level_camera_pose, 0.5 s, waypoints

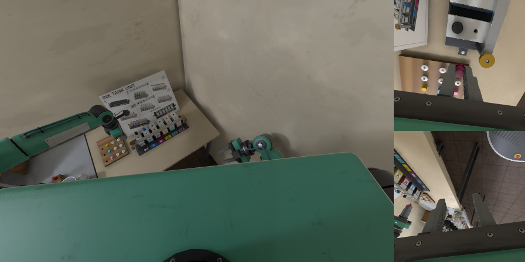R 132 642 212, -67 74 -3, 49 41 -77, 44. L -425 685 349, 0 100 -1, 56 -1 -83, 14. Base. Head -6 61. Camera 826, 0 87 49, 100 0 0
R533660303433574497549541423044 L394671337500600499556499417014 B500500500 E500500

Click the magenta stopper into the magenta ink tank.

L422668359500600500556500417000
